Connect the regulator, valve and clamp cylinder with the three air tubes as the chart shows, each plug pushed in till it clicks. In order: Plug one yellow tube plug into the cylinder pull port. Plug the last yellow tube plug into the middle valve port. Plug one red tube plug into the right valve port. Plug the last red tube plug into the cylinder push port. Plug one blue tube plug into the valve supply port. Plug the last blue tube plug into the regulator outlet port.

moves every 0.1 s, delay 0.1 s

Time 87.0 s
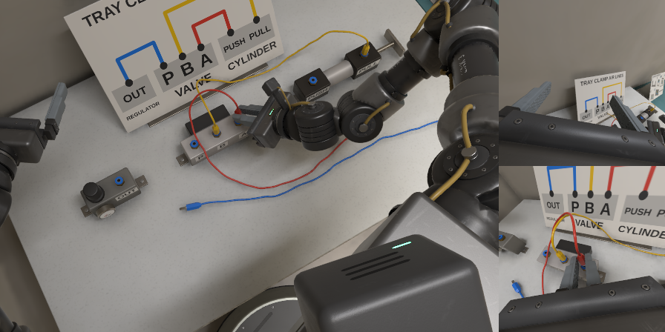C571 R494757370432561540551500586013e587679373 L413681348507527596600501492110e423703237

R500511500
R501512499
R500517500
R500514500
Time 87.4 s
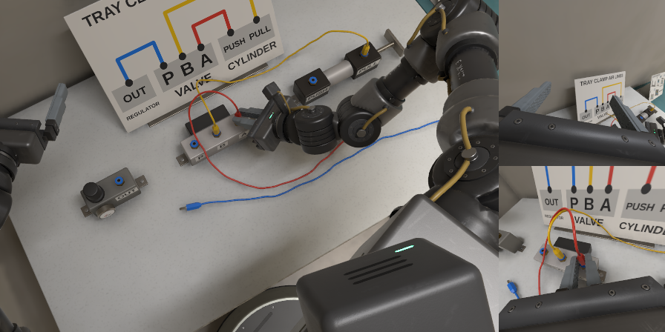C571 R493761370431560541552500586013e586682372 L413681348507527596600501492110e423703237

R500513500
R500510500
hold
R500504500
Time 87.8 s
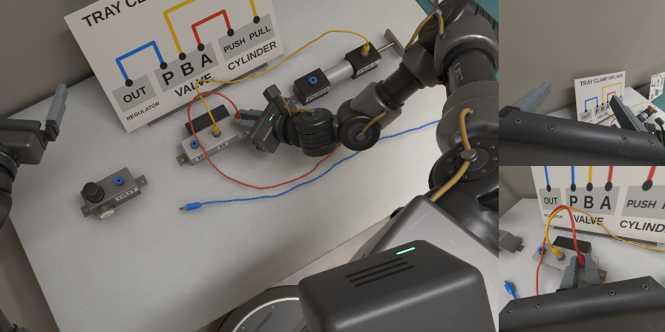C571 R493762370431559542552501586013e585684372 L414681348507527596600501492110e423703237

R500499500
hold
R500498500
hold
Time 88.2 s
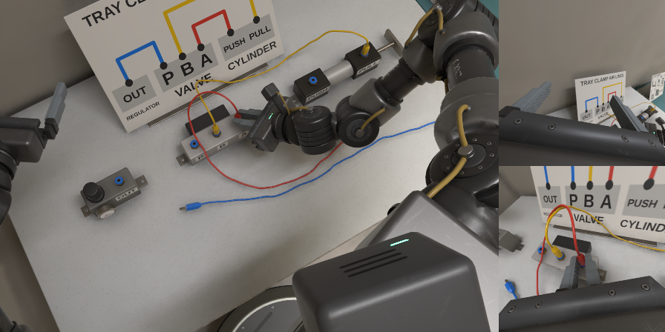C571 R493762371432561540551501586013e586683372 L413681349507527596600501492110e423703237

hold
R500500500
R500502500500500500518
hold
hold
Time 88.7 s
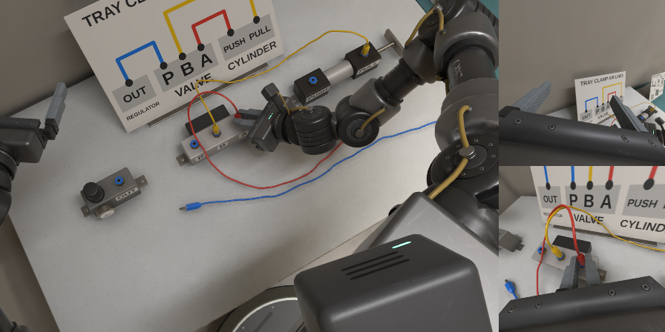C571 R493762371432561540551501586017e585683372 L413681348507527596600501492110e423703237

R500501499
hold
hold
hold
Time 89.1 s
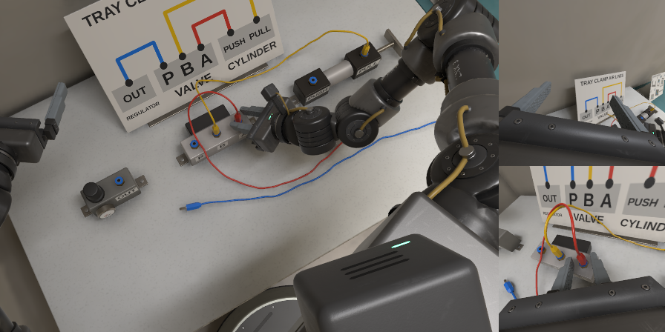C571 R493763371432561540551501586031e585683372 L413681349507527596600501492110e423703237

R508491493500499500500
R514482484500498500500e513490502
R514473469497494501500
R507469454495489501500
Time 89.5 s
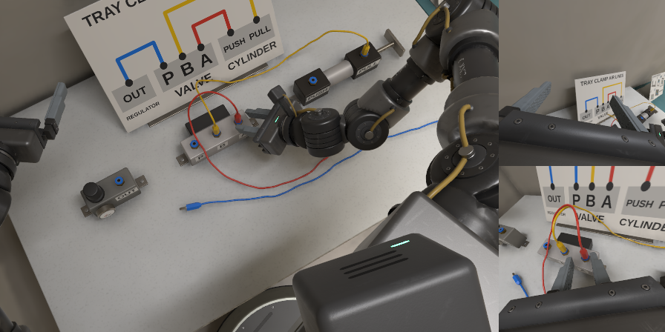C571 R497758366431561538549501587031e588681372 L413681349507527596600501492110e423703237

R497471443492485501500
R489477437490482501500
R487482434489479500500e488492508
R490486431489477498500e480491510
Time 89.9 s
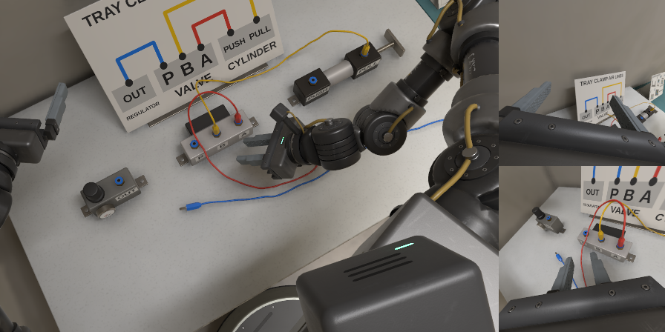C571 R495747342424564515529512595031e592677373 L413681348507527596600501492110e423703237

R496488431489475495500
R504490430489473493500
R518492432490471488500
R531494437492469483500
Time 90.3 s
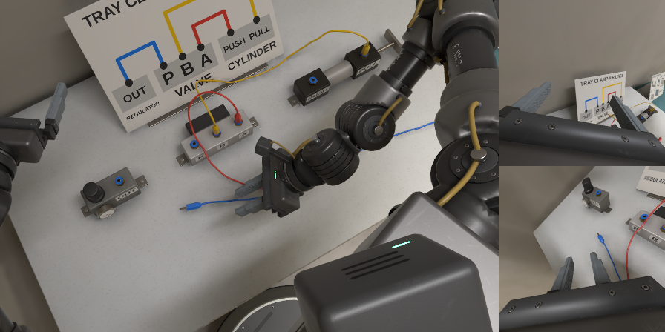C571 R495742313431568478495526596031e582673377 L413681348507527596600501492110e423703237

R545497454496469478500
R555500473501470474500e449470511
R562502499507473472500e451467506
R564505521512476470500e453467504
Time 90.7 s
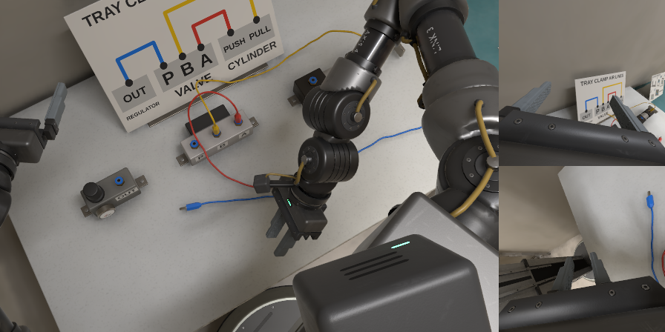C571 R514740296470583453465537586031e564663382 L413681348507527596600501492110e423703237

R558507541516481471500e460471500
R551508553520484473500e467482498
R542509561522487476500e471489496
R533510564523490478500e469490496
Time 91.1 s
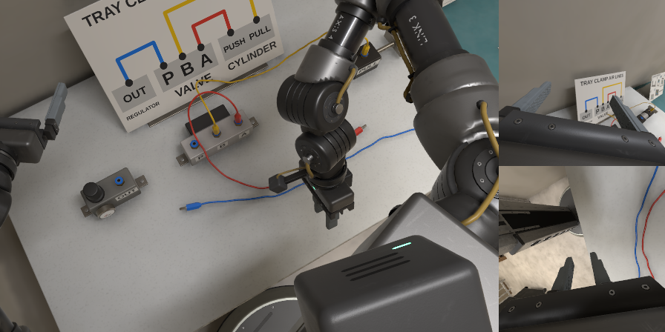C571 R537743312515595471457532584031e550652384 L413681348507527596600501492110e423703237

R527513567524492480500e467495493
R521515567524493483500e466498491
R517518567525494485500e465506488
R513522565524494487500e470516487
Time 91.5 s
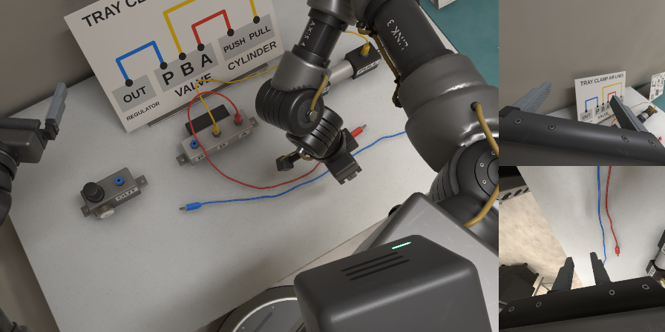C571 R549749339542591505454517587031e539650381 L413681348507527596600501492110e423703237

R512527553520495490500e479526487
R512530541516497493500e487529489
R512526525510498496500
R510521513505499498500
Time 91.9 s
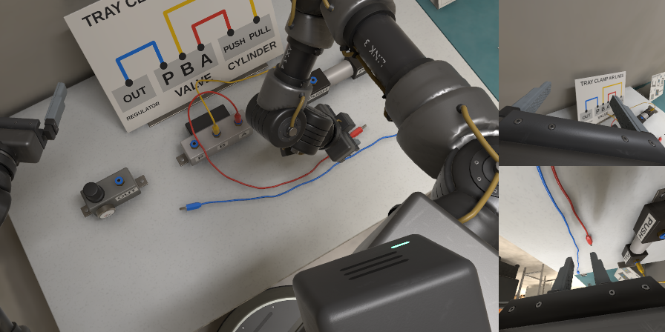C571 R554761359552580529450501587031e530659377 L413681349507527596600501492110e423703237

R505511505
R502504502
hold
hold
R502507505500498500500
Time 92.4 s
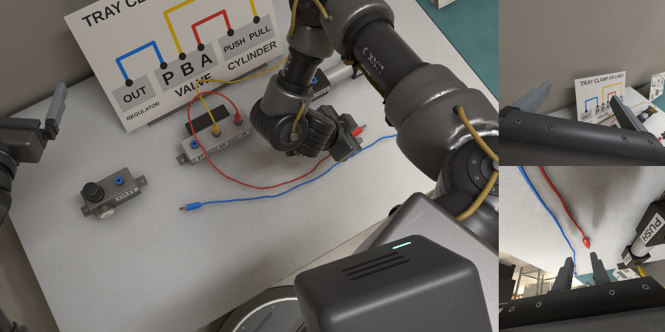C571 R556765361553579531450500587031e531664376 L413681348507527596600501492110e423703237

R505514510500496500500
R507519513500494500500
R508520513500492500500e511515499
R506519510500493500500e515518499
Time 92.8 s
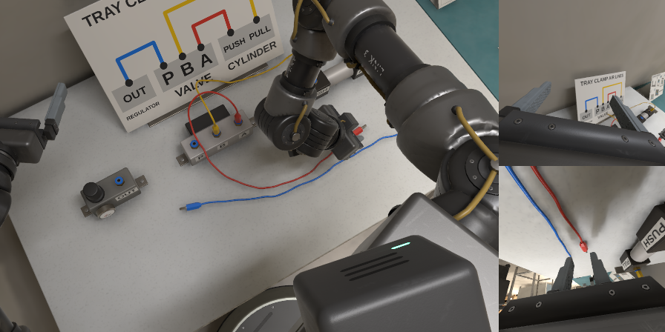C571 R558770365552579534445500584031e533667376 L413681348507527596600501492110e423703237

R505517506e515516499
R504512504500499500500e511511499
R502508502e507507499
Re505504500
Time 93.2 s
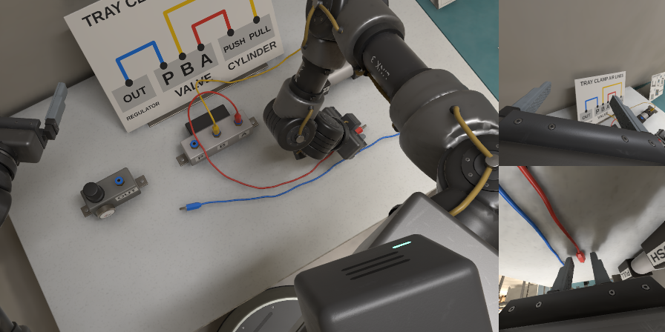C571 R560777368550579537440500580031e538673375 L413681349507527596600501492110e423703237

hold
hold
R500500500500500500469
hold
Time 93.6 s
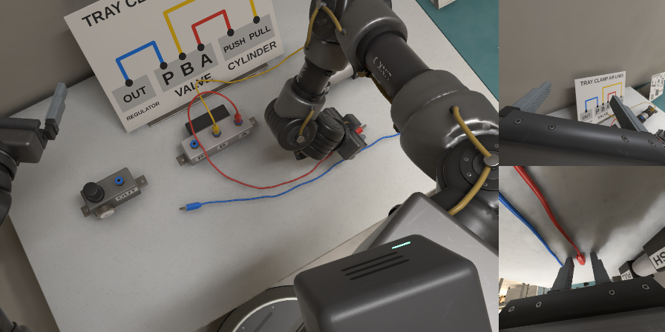C571 R561778368550579537440500580031e540674375 L413681348507527596600501492110e423703237

hold
hold
hold
hold
R499487500
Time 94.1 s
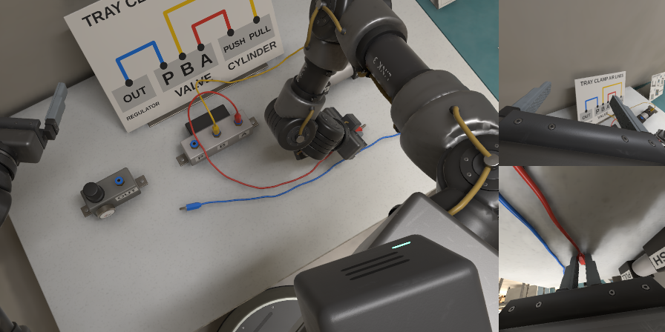C571 R561778368550579537440500580013e539674375 L413681348507527596600501492110e423703237

R496471500501500501500
R489455503504503506500
R483445507509507513500e498453513
R479443512513511521500e500444514
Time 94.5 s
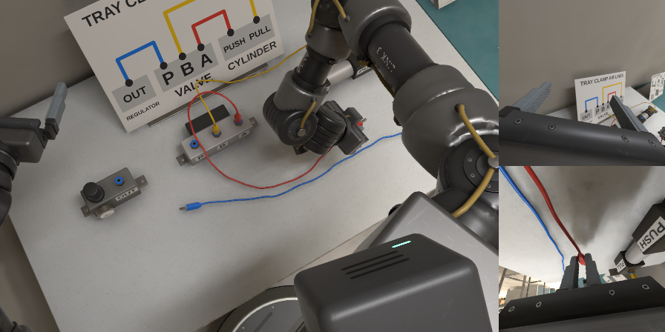C571 R558767369547580538441496581013e540666378 L413681349507527596600501492110e423703237

R477446515515515528500e508447511
R479455517515517532500
R481466519513518534500
R482476521510518535500
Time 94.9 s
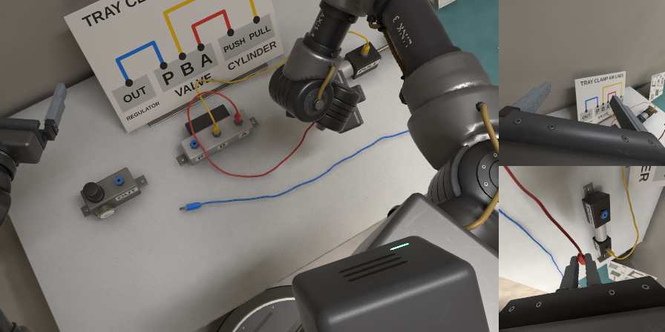C571 R549745374525585547466462586013e545645383 L413681348507527596600501492110e423703237

R483484521507517536500
R486491519505515534500
R489495516503514531500
R491497513501512528500e615521472
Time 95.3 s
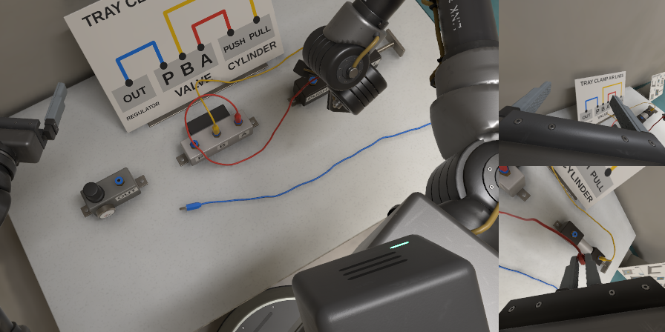C571 R542738383492583555517447583013e583641384 L413681349507527596600501492110e423703237

R493498512500510524500e602522465
R495497514500508522500e576513465
R494497513499507521500e549507473
R493502513498507523500e531506481
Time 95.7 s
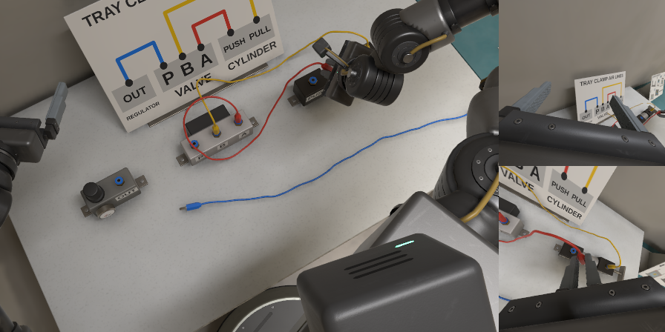C571 R540738388476579557543456579013e609647374 L414681349507527596600501492110e423703237

R492509514495509527500e517509488
R494514517494510530500e505511495
R497522514494508528500
R498527510495506523500
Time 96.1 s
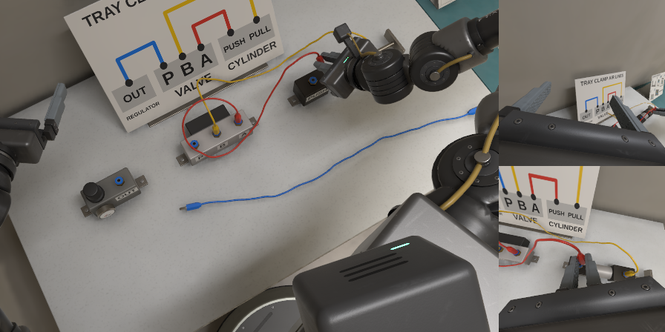C571 R537741393457570557565481573013e617650369 L413681348507527596600501492110e423703237

R498528505497503513500
R499524501499501505500
R499513499
hold
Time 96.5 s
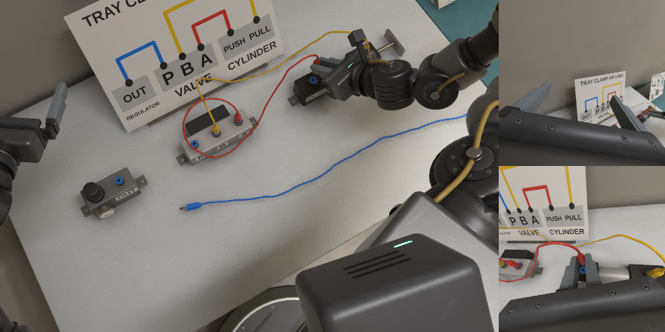C571 R536752396445562556571500570013e612659371 L413681349507527596600501492110e423703237

hold
hold
hold
R499502498
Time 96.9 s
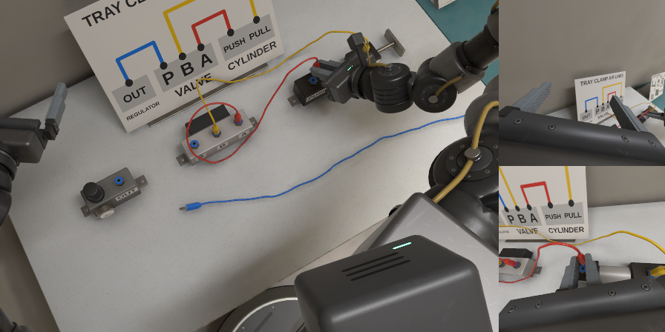C571 R536753396445562556571499570013e611660371 L413681348507527596600501492110e423703237

R499504496
R500504495
R500504496
R500506498
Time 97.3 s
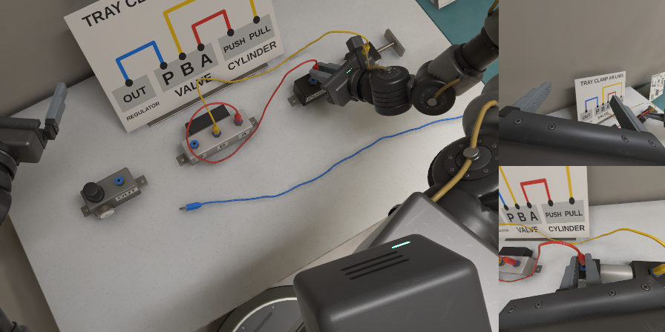C571 R536755395445562556571499570013e610661371 L413681348507527596600501492110e423703237

R499508500
R499509500
R500510500
R501512499
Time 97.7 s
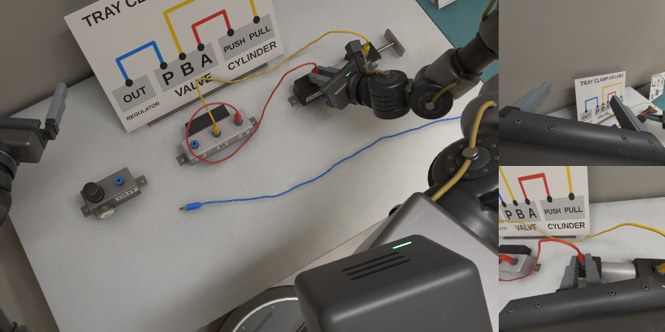C571 R536757395445562556571500570013e609663371 L413681348507527596600501492110e423703237

R500515500
R500513500
R500512500
R500511501
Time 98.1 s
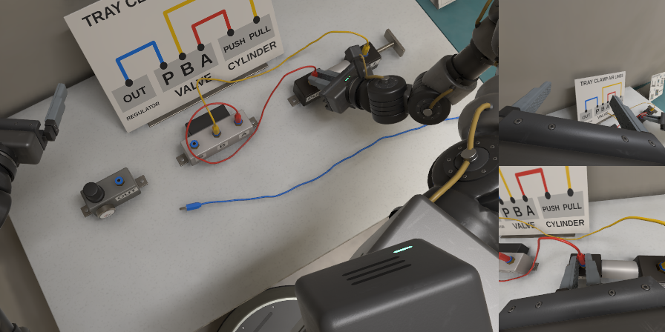C571 R536761394445561557572499570013e607666371 L413681348507527596600501492110e423703237

R501508501
R501503500
R500499500
R500498500
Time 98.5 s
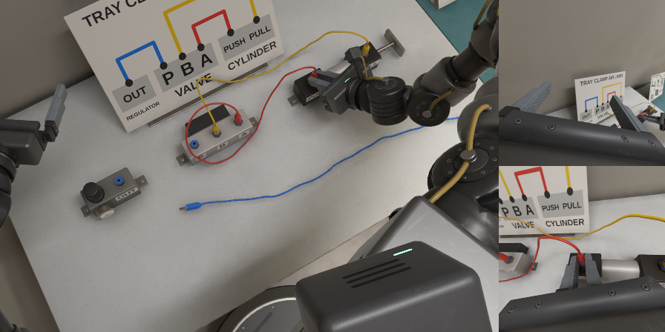C571 R536761394445561557572500570013e607667371 L413681348507527596600501492110e423703237

hold
hold
hold
R500500500
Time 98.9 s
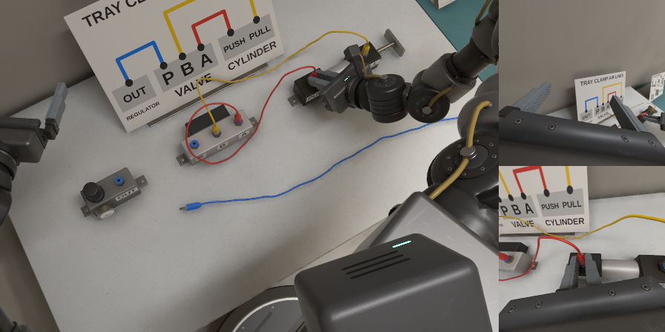C571 R536761394445562556571500570013e607666371 L413681348507527596600501492110e423703237

R500501500500500500518
R501502500
hold
R500501500
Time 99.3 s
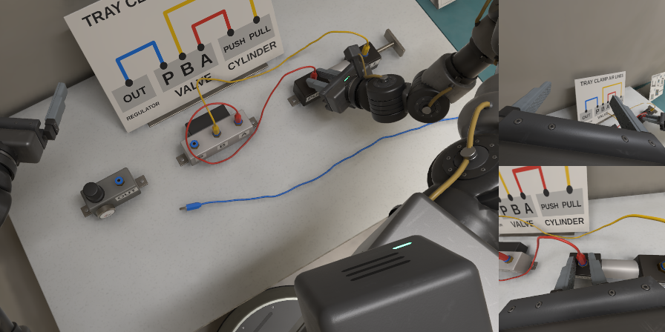C571 R536761395445562556571500570031e607666371 L413681348507527596600501492110e423703237

hold
hold
hold
R506491492
R512480483
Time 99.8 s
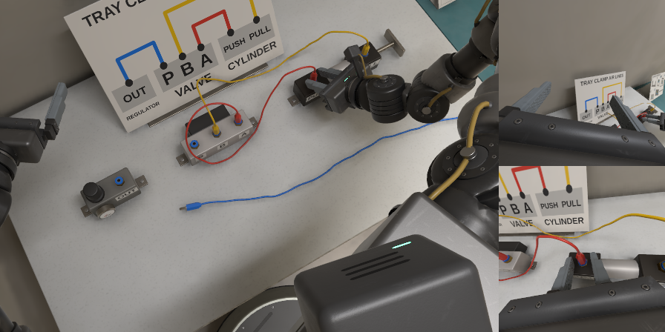C571 R536762395445562556571499570031e607666371 L413681348507527596600501492110e423703237

R514468470
R508460459500498499500
R494459453499492497500
R479462451498486496500
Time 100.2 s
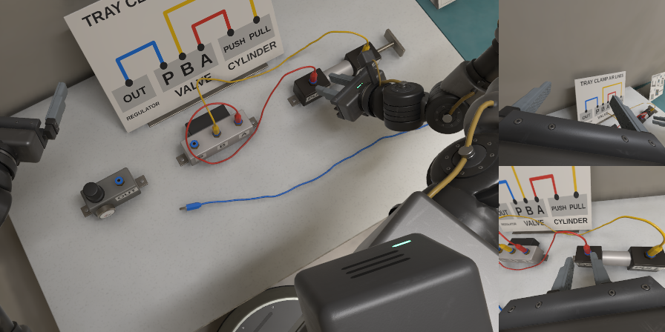C571 R540750383445563555571499571031e615660368 L413681349507527596600501492110e423703237

R466469451498483495500e498493503
R458476452498481494500e488500508
R452486453498479495500e476508513
R449495453498478496500
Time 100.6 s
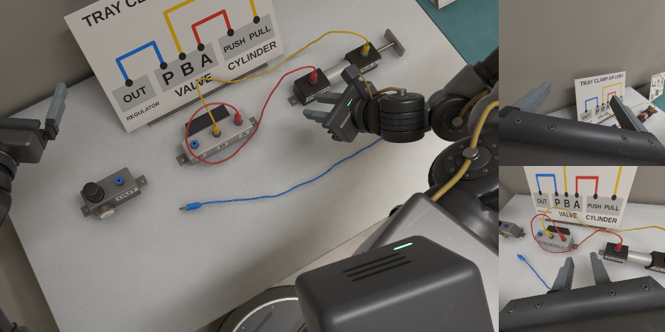C571 R528736363440569541553496585031e615657369 L413681348507527596600501492110e423703237

R448504455498478496500
R447511457498477497500
R449521461498478497500e436511519
R452531464498478498500e433513514
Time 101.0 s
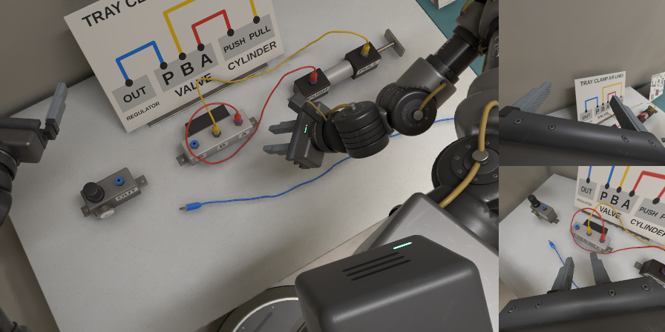C571 R506737345434573519524496597031e597663376 L413681348507527596600501492110e423703237

R456539469498478499500e436515507
R460545473498479500500e450524498
R468546480498482500500e465528492
R477542487498486501500e474524491
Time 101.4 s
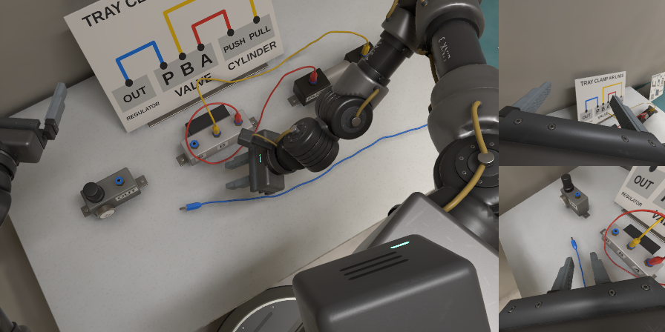C571 R487753331433574496492498600031e571671380 L413681348507527596600501492110e423703237

R484533493499492501500e480519492
R490524496
R495513498
R498504499500500500500
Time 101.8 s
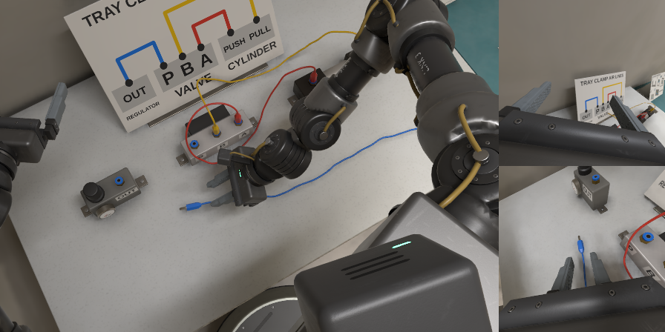C571 R479768328433573486480500598031e562681376 L413681349507527596600501492110e423703237

hold
hold
R494504498
R486508496
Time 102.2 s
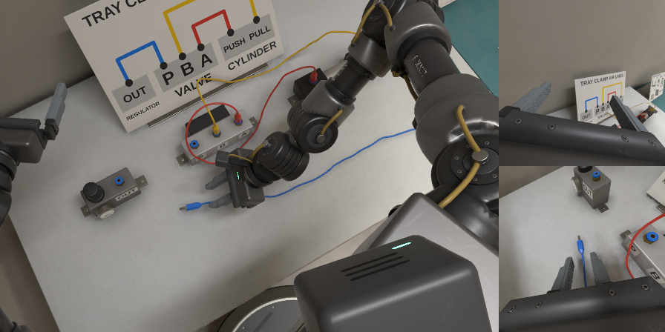C571 R479768327433573486479500598031e562681376 L413681348507527596600501492110e423703237

R482511495
R481513496
R484514496
R488513497
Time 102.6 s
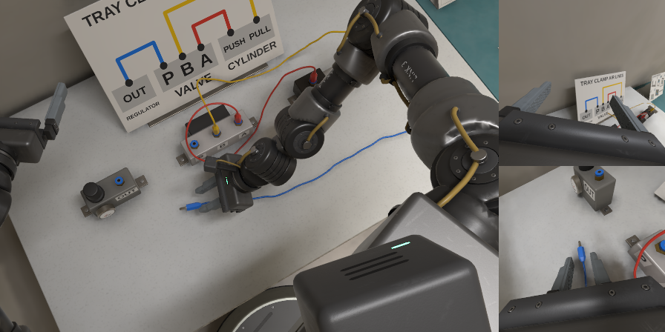C571 R472773326433573486479500598031e555684373 L413681348507527596600501492110e423703237

R493510498
R496506498
hold
hold
